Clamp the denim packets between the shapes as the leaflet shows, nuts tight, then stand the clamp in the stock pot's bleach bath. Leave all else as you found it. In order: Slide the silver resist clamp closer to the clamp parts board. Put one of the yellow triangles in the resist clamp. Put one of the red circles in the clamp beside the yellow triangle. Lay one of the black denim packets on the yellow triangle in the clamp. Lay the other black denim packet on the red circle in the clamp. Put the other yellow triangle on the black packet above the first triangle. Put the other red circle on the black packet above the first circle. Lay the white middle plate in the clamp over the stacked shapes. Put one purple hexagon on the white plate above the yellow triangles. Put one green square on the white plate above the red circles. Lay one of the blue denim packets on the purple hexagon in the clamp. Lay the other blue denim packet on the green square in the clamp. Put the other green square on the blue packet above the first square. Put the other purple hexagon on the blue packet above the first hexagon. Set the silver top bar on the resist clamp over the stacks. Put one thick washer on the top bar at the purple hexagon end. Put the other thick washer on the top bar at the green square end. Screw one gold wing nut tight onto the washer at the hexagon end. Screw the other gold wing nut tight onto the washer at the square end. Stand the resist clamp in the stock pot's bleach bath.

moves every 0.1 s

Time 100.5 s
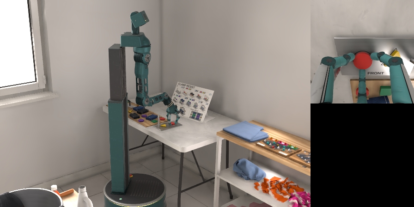C519 R537821999501600500400501492047t500469652i529517652m472516652e477754999

Rt500498500i502501500m498501500
Rt500498500i502501500m498501500
Rt500496500i504502500m496502500
Ri503502500
Ri502501500
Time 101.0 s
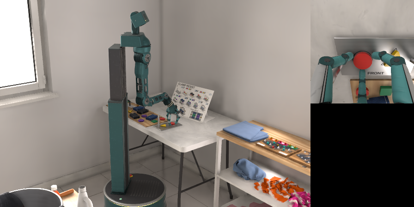C519 R537821999501600500400501492056t500465652i532519652m469518652e477754999

hold
R500499500
R500495500
R500490500t500499500
R500489500
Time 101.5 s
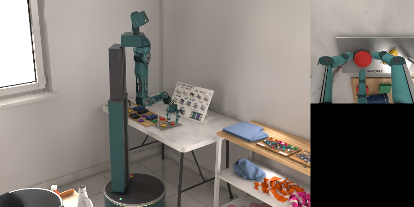C519 R537818999501600500400501492057t500464652i532519652m468519652e477754999

R500490500500500501500t500498500
R500494500
hold
hold
R500491500t500497500i503502500m497502500
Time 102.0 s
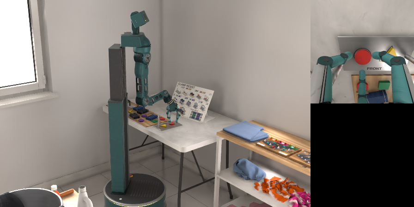C519 R537816999500600500400500492058t500462652i532519652m468519652e477754999

R500481500t500491500i508504500m492505500
R500469500t500486500i512507500m488507500
R499461500t500484500i514508500m486508500
R496457502
R492459504
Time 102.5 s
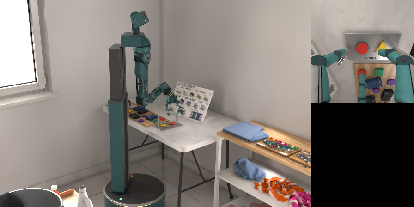C519 R536797999500600501400500492093t500445652i547527652m453527652e478754999

R486468508500499500500
R479480511500497500500
R470492515499495501500
R463501519499494501500
R458508522500494500500
